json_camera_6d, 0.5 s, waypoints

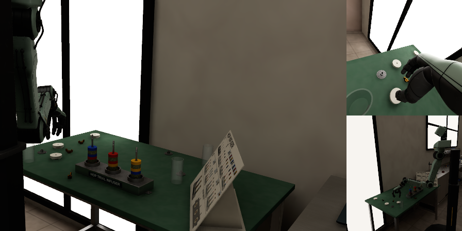R -606 93 1846, -14 96 23, 19 -21 96, 55, tips 19 19 149, 31 93 150, 8 93 150, -13 48 79. Base. Camera 660, 5 -97 -23
{"arm": {"position": [-0.606, 0.093, 1.846], "rotation": [-0.973, -0.176, 0.150, 0.185, -0.206, 0.961], "gripper": 0.055, "thumb": [0.019, 0.019, 0.149], "index": [0.031, 0.093, 0.150], "middle": [0.008, 0.093, 0.150], "ring": [-0.013, 0.048, 0.079]}, "base": [0.000, 0.000, 0.000]}

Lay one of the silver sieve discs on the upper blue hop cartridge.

{"arm": {"position": [-0.682, 0.136, 1.913], "rotation": [-0.991, -0.079, 0.110, 0.125, -0.219, 0.968], "gripper": 0.055, "thumb": [0.019, 0.018, 0.149], "index": [0.031, 0.093, 0.150], "middle": [0.008, 0.093, 0.150], "ring": [-0.013, 0.048, 0.079]}, "base": [0.000, 0.000, 0.000]}
